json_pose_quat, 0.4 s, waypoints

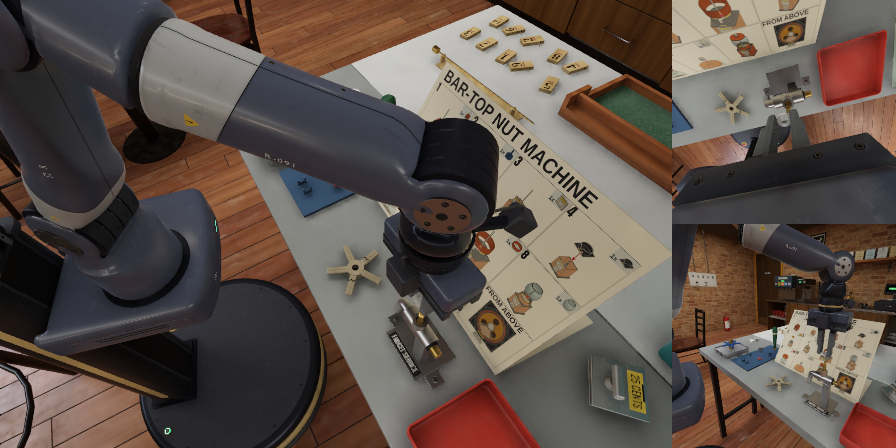R 497 -231 199, -1 0 -100, 28 -96 0, 18. Base. Camera 400 -405 646, 3 57 -82, 97 -20 -11
{"arm": {"position": [0.497, -0.231, 0.199], "rotation": [0.001, 0.990, 0.142, -0.006], "gripper": 0.018}, "base": [0.000, 0.000, 0.000]}

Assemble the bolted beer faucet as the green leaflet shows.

{"arm": {"position": [0.498, -0.239, 0.185], "rotation": [0.003, 0.990, 0.141, -0.005], "gripper": 0.000}}
